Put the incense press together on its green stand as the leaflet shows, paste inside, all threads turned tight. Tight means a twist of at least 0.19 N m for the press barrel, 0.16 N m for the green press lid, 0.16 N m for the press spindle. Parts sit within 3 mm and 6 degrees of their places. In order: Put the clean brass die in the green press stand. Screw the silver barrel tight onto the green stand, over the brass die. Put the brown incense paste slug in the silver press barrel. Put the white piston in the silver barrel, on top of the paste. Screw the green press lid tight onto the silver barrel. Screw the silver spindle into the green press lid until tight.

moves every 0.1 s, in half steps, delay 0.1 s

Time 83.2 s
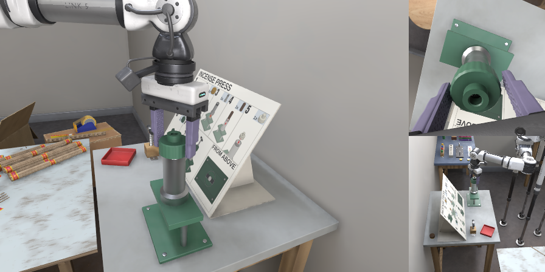C525 R488557352500600500406500535064e398499352

R499500502502386501500e499474494
R500500500500390500500
R500500500500426500500
R500500500
hold
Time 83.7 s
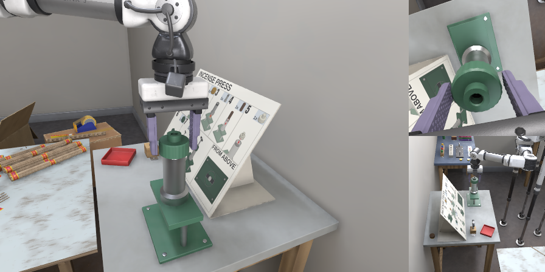C525 R488557352500600500407500462064e398495351

R500500500500500500500
hold
R500500500500500500460
R500500500500500500460
R500500500500500500460
R500500500500500500460
R500500500500506500490
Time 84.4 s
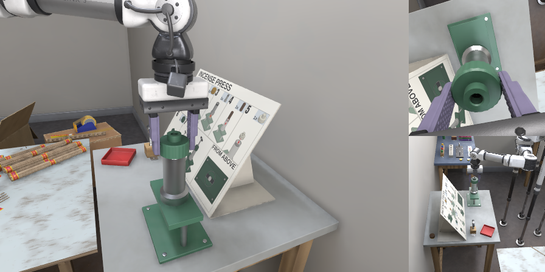C525 R487557352500600500408500462056e398495351

R501500498500542500490e502504501
R501500498500586500490
R500500500498610499500e499520504
R500500500498616499500
R500500500498614499500e498518503
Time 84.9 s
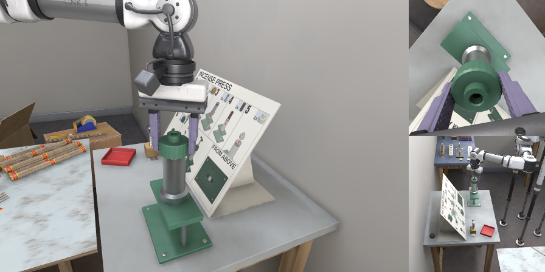C525 R488557352500600500406500533056e398499352

R498500499498614499500
R498500499498614499500
R498500499498616499500e498524503
R497500501498616499500
R497500501498614499500e499516502
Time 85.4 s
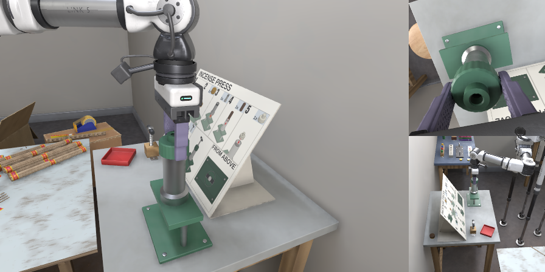C525 R488557352500600501481499598056e398504353

R497500501498614499500
R497500501498616499500e497514501
R496500502497616501500
R498500503497614501500e499516502
R498500503497614501500
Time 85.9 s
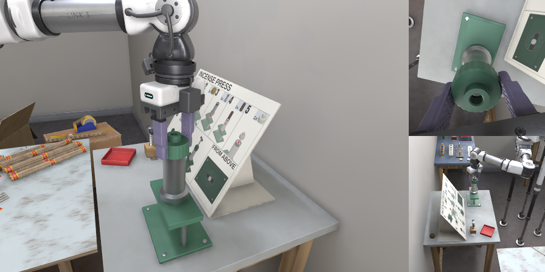C525 R488557351500600500576500565056e398508353

R498500503500614500500e502512501
R498500503500614500500
R498500506500614500500e504508501
R499500504500616500500
R499500504500616500500e502510501
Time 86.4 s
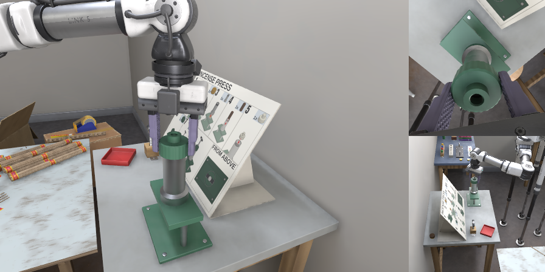C525 R488557351500600500597500477056e399511353

R501500506500614500500
R501500506500608500500
R502500504498572499500
R502500504498530499500
hold
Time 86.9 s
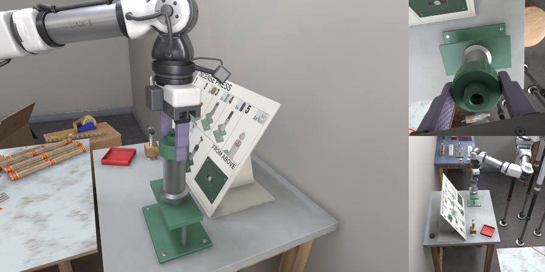C525 R487558351499600500548500412056e399515354

hold
R500500500500500500500
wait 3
R502500501500500500510
R500500500500500500509
hold
hold
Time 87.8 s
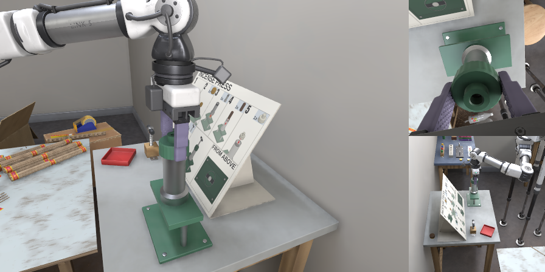C525 R487558351499600500546500411056e399515354

R500500500500498500500
R502500501500466500500
R503500502500420500500e497498501
R502500504500392500500
R499500502500386500500e494488498
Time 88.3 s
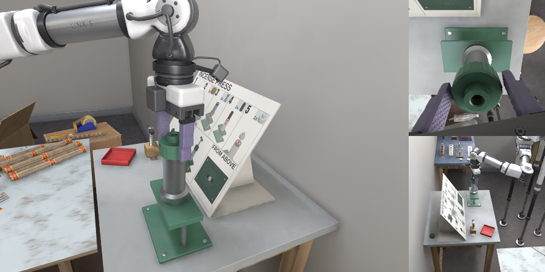C525 R488558352500600500576500435065e399514354

R500500500500386500500
R500500500502386501500
R500500500502384501500e500494500
R500500500500384500500e498486499
R500500500500386500500
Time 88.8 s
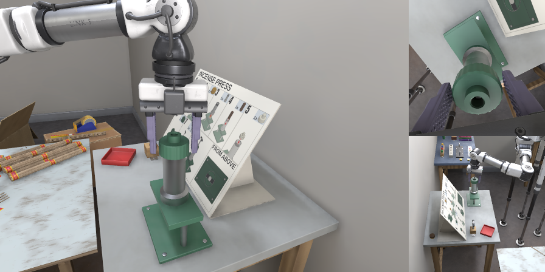C525 R488557352500600500594500533065e399512353

R500500500499386502500e503490499
R500498500499384502500
R500500500500384500500e498488499
R500500500502386501500
R500500500501386503500e500488500
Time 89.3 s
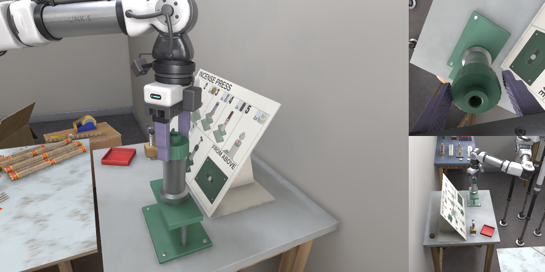C525 R488557352500600500529500596065e398510353

R500500500500386500500
R500500500500384500500e497484498
R500500500500384500500
R500500500499386502500e501482498
R500500500500386500500
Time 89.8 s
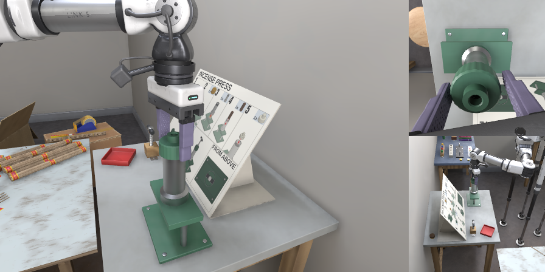C525 R488558352500600500424500566065e398506353

R500500500502386501500
R500500500500418500500e501488498
R500500500500464500500
R500500500500492500500
R500500500
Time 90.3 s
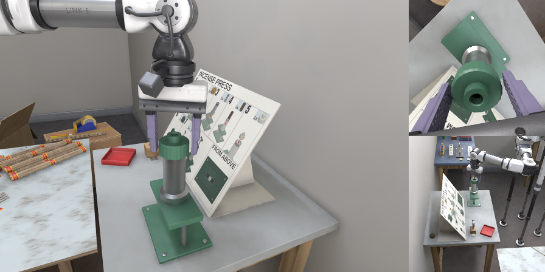C525 R488558352500600500400500503065e398503353

R500500500500500500460
R500500500500500500460
R500500500500500500460
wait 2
R500500500500500500490
R500500500500502500490
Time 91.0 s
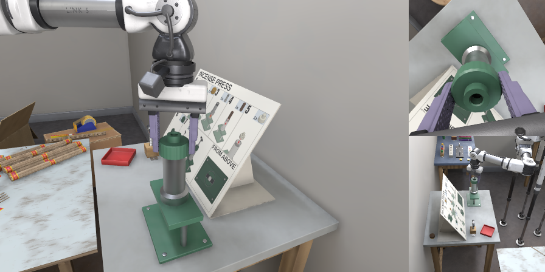C525 R488558352500600500400500503055e398503353

R500500500500532500490
R500500500498574499500
R500500500498598499500e502510501
R500500500500606500500
R500500500498608499500
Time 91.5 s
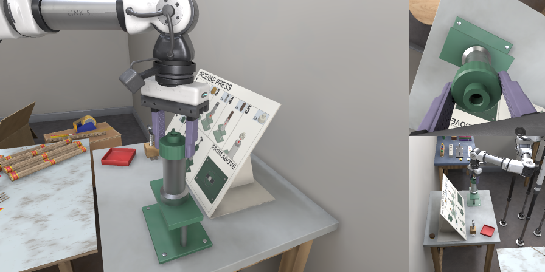C525 R488558352500600500416500554055e398505353

R498500499498606499500e499518502
R497500501498606499500
R497500501498608499500e497512501
R497500501498608499500
R499500502498606499500e500510500
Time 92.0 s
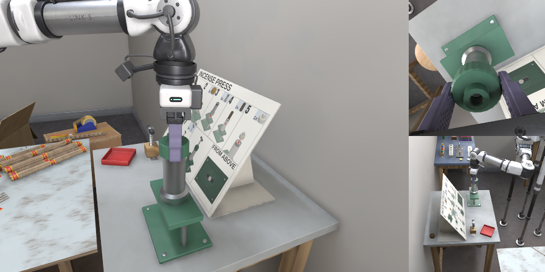C525 R488558352499600500498499600055e399509353

R499500502498606499500
R499500502498608499500e500510500
R498500503498608499500
R498500503498606499500e500506500
R498500503497606501500
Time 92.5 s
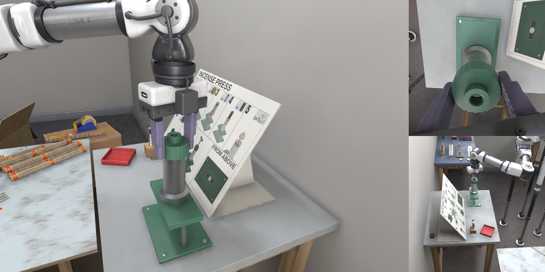C525 R488558351500600500587500550055e399512353

R498500503499606502500e502508501
R499500504500608500500e500504500
R499500504500608500500
R499500504500600500500
R499500504500588500500e502504501
